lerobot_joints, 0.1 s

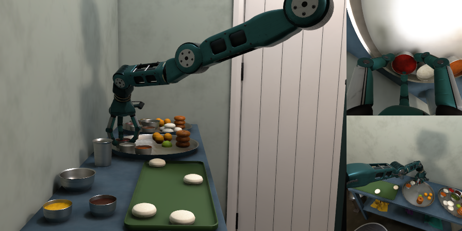R joints 26 62 21 -31 -57 -126, 624 -313 36, 0 0 -100, -36 93 0, 50, tips 0 -33 152, 29 17 152, -29 17 152. Torso joints 602. Base. Camera 343 953 323, 8 -99 -15, -100 -8 1
{"j1.pos": 25.6, "j2.pos": 62.4, "j3.pos": 21.5, "j4.pos": -31.4, "j5.pos": -56.9, "j6.pos": -125.9, "grip.pos": 34, "thumb_x.pos": 0.0, "thumb_y.pos": -33.2, "thumb_z.pos": 152.0, "index_x.pos": 28.9, "index_y.pos": 16.7, "index_z.pos": 152.1, "middle_x.pos": -28.6, "middle_y.pos": 16.5, "middle_z.pos": 152.4, "t1.pos": 602.3, "forward.pos": 0.0, "left.pos": 0.0, "turn_left.pos": 0.0}

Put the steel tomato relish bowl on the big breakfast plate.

{"j1.pos": 25.5, "j2.pos": 64.1, "j3.pos": 17.1, "j4.pos": -32.6, "j5.pos": -54.4, "j6.pos": -124.0, "grip.pos": 24, "thumb_x.pos": 0.0, "thumb_y.pos": -25.9, "thumb_z.pos": 149.8, "index_x.pos": 18.8, "index_y.pos": 10.2, "index_z.pos": 149.1, "middle_x.pos": -17.1, "middle_y.pos": 9.4, "middle_z.pos": 148.2, "t1.pos": 602.3, "forward.pos": -0.2, "left.pos": 0.0, "turn_left.pos": 0.0}
